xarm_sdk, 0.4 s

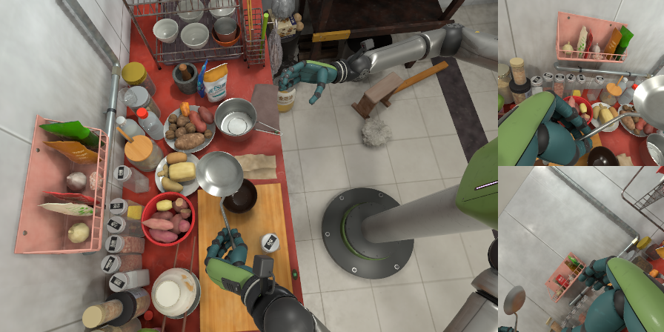R 609 62 326, -2 99 12, 99 0 17, 72, tips 15 3 124, 21 90 125, 4 90 125, -12 91 122, -27 90 109. L 561 470 365, 39 -62 -68, -77 -63 13, 2, tips 15 -35 124, 21 -52 126, 4 -53 124, -12 -51 122, -27 -50 109. Camera 483 475 970, 19 -25 -95, -85 -52 -3
right.set_servo_cartesian([608.9, 61.8, 326.4, 55.6, -78.2, -145.3])
right.set_gripper_position(635)
right.move_thumb(14.9, 3.1, 124.4)
right.move_index(21.0, 89.6, 125.1)
right.move_middle(4.2, 90.1, 125.4)
right.move_ring(-12.4, 90.8, 122.0)
right.move_little(-27.3, 90.1, 108.9)
left.set_servo_cartesian([561.4, 470.0, 365.5, 169.2, -46.4, -43.1])
left.set_gripper_position(21)
left.move_thumb(15.3, -35.2, 124.2)
left.move_index(21.0, -52.5, 125.8)
left.move_middle(3.9, -52.6, 124.1)
left.move_ring(-12.1, -51.4, 121.6)
left.move_little(-27.4, -50.1, 109.3)

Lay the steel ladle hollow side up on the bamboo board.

right.set_servo_cartesian([609.2, 61.7, 326.3, 55.4, -78.2, -145.2])
right.set_gripper_position(638)
right.move_thumb(15.0, 3.0, 124.5)
right.move_index(20.9, 89.5, 124.8)
right.move_middle(4.2, 90.3, 125.4)
right.move_ring(-12.4, 90.2, 122.0)
right.move_little(-27.2, 91.6, 108.4)
left.set_servo_cartesian([554.1, 513.4, 312.7, 174.3, -29.6, -43.0])
left.set_gripper_position(0)
left.move_thumb(16.5, -50.5, 119.1)
left.move_index(20.3, -41.2, 121.4)
left.move_middle(4.1, -50.2, 123.0)
left.move_ring(-12.6, -50.1, 121.1)
left.move_little(-27.3, -50.1, 109.3)
